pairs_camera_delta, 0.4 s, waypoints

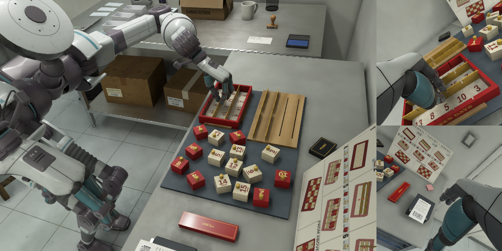R -212 157 590, 9 75 65, 93 18 -33, 119, tips 21 -14 152, 30 130 154, 6 130 155. L 129 -109 1204, 19 77 60, -89 -12 43, 0, tips 21 -49 153, 34 -67 155, 9 -65 155. Base. Camera 765, -9 -76 -65

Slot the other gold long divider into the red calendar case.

R: position x=+0 y=+0 z=+0 rotation rx=-0.3 ry=+0.4 rz=-0.4 thumb thumb_x=+0 thumb_y=+0 thumb_z=+0 | L: position x=+1 y=+5 z=+4 thumb thumb_x=+1 thumb_y=-12 thumb_z=-4 index index_x=-2 index_y=+6 index_z=-3 middle middle_x=-1 middle_y=+7 middle_z=-3 | base forward=+0 left=+1 turn_left=+0.0
